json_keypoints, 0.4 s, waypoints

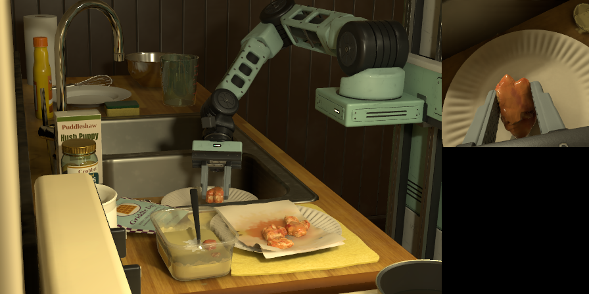R 555 -155 92, 23 70 -68, 95 -31 0, 36. Camera 959 1309 639, -26 -92 -28, -96 27 2
{"arm": {"points": [528.4, -239.3, 173.2, 528.8, -146.9, 91.8, 582.0, -163.9, 91.8]}}

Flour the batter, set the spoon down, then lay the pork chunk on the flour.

{"arm": {"points": [528.6, -239.9, 156.6, 530.2, -148.1, 74.8, 581.1, -164.6, 74.9]}}
